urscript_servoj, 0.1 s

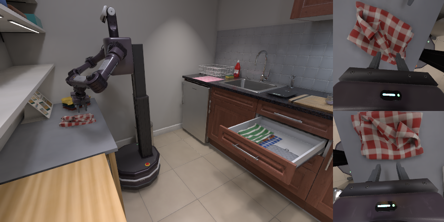R joints 55 47 -83 107 -57 -20 48, 411 -85 871, 9 34 -94, 100 -3 9, 45. L joints 45 44 -70 114 -70 -33 70, 381 75 885, 13 -26 -96, -95 -30 -4, 43. Torso joints 813. Base. Camera 244 1408 1356, -37 -84 -39, -91 41 -2
servoj([0.9640, 0.8224, -1.4454, 1.8737, -1.0020, -0.3429, 0.8368]) # right
rq_move(152) # right
servoj([0.7779, 0.7625, -1.2219, 1.9829, -1.2239, -0.5702, 1.2274]) # left
rq_move(156) # left
set_torso([0.813])
set_base([0.000, 0.000, 0.0000])

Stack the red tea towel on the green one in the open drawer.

servoj([0.9725, 0.8317, -1.4319, 1.8652, -0.9965, -0.3198, 0.8204]) # right
servoj([0.7582, 0.7473, -1.2084, 1.9787, -1.1794, -0.6421, 1.3335]) # left
rq_move(145) # left
set_base([0.000, 0.000, -0.0003])
